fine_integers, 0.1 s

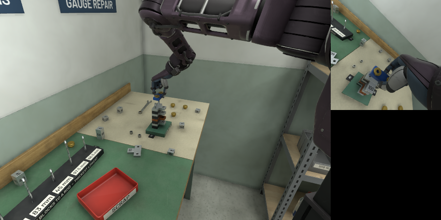R 235 -617 1025, 1 0 -100, 82 -58 0, 12, tips 13 21 104, 14 55 105, 6 36 54, -8 34 49, -18 33 44. Base. Camera 380 105 1344, -21 -86 -47, -97 22 2
23456,-61732,102549,27887,14438,80,1158,1302,2129,10416,1351,5456,10543,575,3638,5377,-792,3374,4935,-1758,3334,4438,0,0,0

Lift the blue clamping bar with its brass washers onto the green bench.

21954,-60346,101972,29074,11974,44,0,1397,3508,10042,1550,3889,10034,574,3688,5323,-796,3428,4831,-1728,3342,4409,4,-3,0
